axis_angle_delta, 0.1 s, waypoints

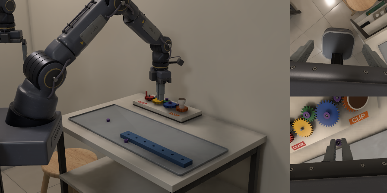R 362 -602 90, 0 0 -100, -94 -35 0, 12. L 445 27 242, 0 0 -100, 0 -100 0, 110. Base. Camera -1173 -499 615, 95 -2 -32, -3 -100 -1

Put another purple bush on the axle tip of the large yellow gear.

right position: 8.6 -0.5 -0.4; rotation: -0.09 -0.63 -0.78 0.6; gripper: 0.0
left position: 0.0 0.1 0.0; rotation: -0.92 -0.39 0.05 0.1
base: 0.1 0.0 0.0
